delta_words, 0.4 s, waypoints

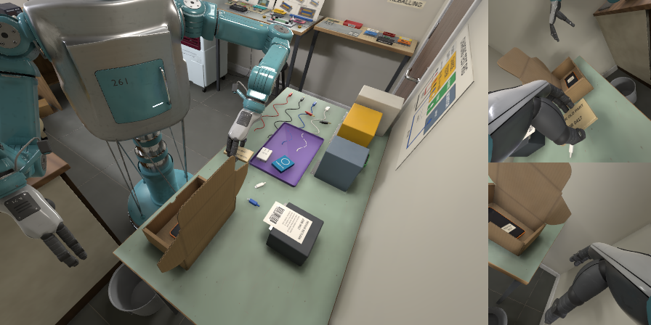R -339 492 205, 0 100 0, 74 0 -67, 96, tips 15 -12 123, 21 106 124, 4 106 125. L 16 523 516, 0 100 0, 44 0 90, 45, tips 15 -15 124, 21 -74 126, 4 -75 125. Base. Camera 644, 5 74 67, 100 -7 0

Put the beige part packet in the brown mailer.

R right 0 tipaway 0 L left 108 up 10 near 127 cw 3 close 15t501484498i500513497m500504499 B500500500
